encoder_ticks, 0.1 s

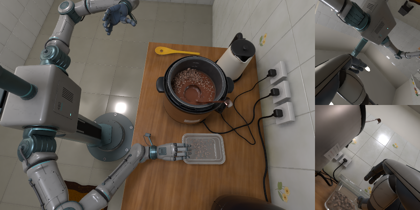R joints 108 57 44 111 -51 73 -68, 665 -226 986, 86 -1 -51, 51 0 86, 41, tips 15 19 122, 21 75 123, 4 75 123, -13 75 120, -28 78 107. L joints 100 89 90 96 57 -120 -135, 407 269 1241, 35 -90 26, 94 35 -4, 93, tips 15 10 122, 22 -104 119, 4 -105 123, -13 -105 120, -28 -102 98. Torso joints 786. Camera 550 -272 1754, -1 33 -94, 100 -5 -2
3277,2701,2548,3312,1465,2874,1271,41,15,19,122,21,75,123,4,75,123,-13,75,120,-28,78,107,3183,3061,3070,3144,2696,684,510,93,15,10,122,22,-104,119,4,-105,123,-13,-105,120,-28,-102,98,786

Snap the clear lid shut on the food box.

3277,2701,2548,3313,1465,2874,1270,40,15,21,121,21,75,123,4,75,123,-13,75,120,-28,77,107,3184,3061,3070,3145,2696,685,510,93,15,10,122,22,-104,119,4,-105,123,-12,-105,120,-28,-101,99,786
